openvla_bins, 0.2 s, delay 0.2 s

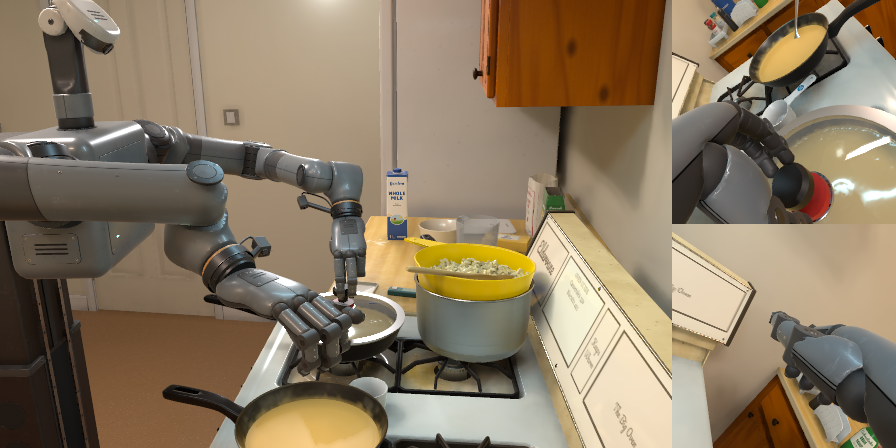R -29 164 672, 33 94 -1, 67 -25 -70, 0, tips 66 95 79, 27 81 104, 6 85 110, -16 79 105. L 16 124 1191, 4 96 29, -10 -28 95, 44, tips 17 -16 124, 26 -77 125, 6 -76 124, -13 -42 58. Base. Camera 1507, -3 -96 -28

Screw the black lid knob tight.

128 128 128 128 128 128 0 128 128 128 128 128 128 128 128 128 128 128 128 127 129 128 124 51 106 116 128 128 128 128 128 128 128 128 128 128 128 129 128 128 128
